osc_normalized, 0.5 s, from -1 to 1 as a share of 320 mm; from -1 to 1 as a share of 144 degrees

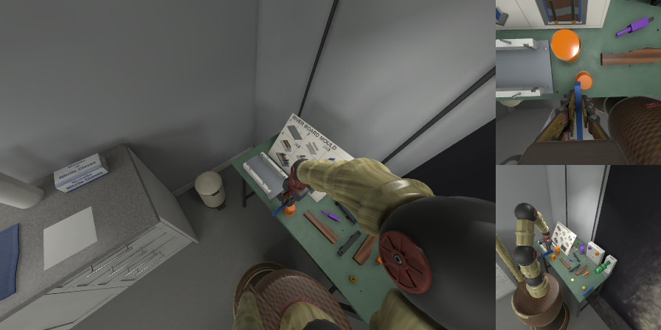R 365 294 129, -1 -1 -100, -18 -98 2, 11. Base. Camera 27 243 878, 41 37 -83, 67 -74 0

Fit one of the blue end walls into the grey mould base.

[0.258, 0.249, 0.020, 0.000, 0.000, 0.000, 0.99, 0.000, 0.000, 0.000]
